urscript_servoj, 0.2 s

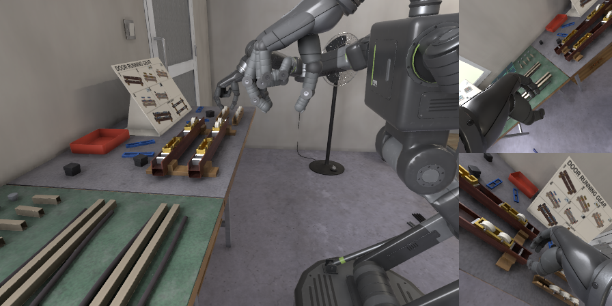R joints 66 51 -55 109 48 -80 47, 540 -232 951, 6 0 -100, 100 4 6, 24, tips 15 27 124, 24 67 125, 6 66 126, -10 40 66, -22 40 59. L joints 56 103 -27 122 102 -72 16, 350 400 1106, 0 -1 -100, -98 18 -1, 33, tips 15 -23 124, 24 -71 125, 6 -71 125, -10 -40 66, -22 -39 60. Torso joints 268. Base. Camera 364 809 1196, 15 -91 -38, -99 -15 -3
servoj([1.1518, 0.8837, -0.9624, 1.9060, 0.8301, -1.3952, 0.8256]) # right
rq_move(192) # right
set_thumb([0.015, 0.027, 0.124]) # right
set_index([0.024, 0.067, 0.125]) # right
set_middle([0.006, 0.066, 0.126]) # right
set_ring([-0.010, 0.040, 0.066]) # right
set_little([-0.022, 0.040, 0.059]) # right
servoj([0.9824, 1.8061, -0.4671, 2.1243, 1.7796, -1.2526, 0.2845]) # left
rq_move(166) # left
set_thumb([0.015, -0.023, 0.124]) # left
set_index([0.024, -0.071, 0.125]) # left
set_middle([0.006, -0.071, 0.125]) # left
set_ring([-0.010, -0.040, 0.066]) # left
set_little([-0.022, -0.039, 0.060]) # left
set_torso([0.268])
set_base([0.000, 0.000, 0.0000])

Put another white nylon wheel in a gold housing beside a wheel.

servoj([1.1018, 1.0231, -0.9112, 1.8890, 0.9182, -1.3083, 0.7240]) # right
rq_move(191) # right
set_middle([0.006, 0.066, 0.125]) # right
set_little([-0.021, 0.039, 0.058]) # right
servoj([0.9823, 1.8060, -0.4661, 2.1249, 1.7788, -1.2537, 0.2855]) # left
set_thumb([0.015, -0.022, 0.124]) # left
set_middle([0.006, -0.072, 0.125]) # left
set_little([-0.021, -0.039, 0.060]) # left
set_base([0.000, 0.000, -0.0001])
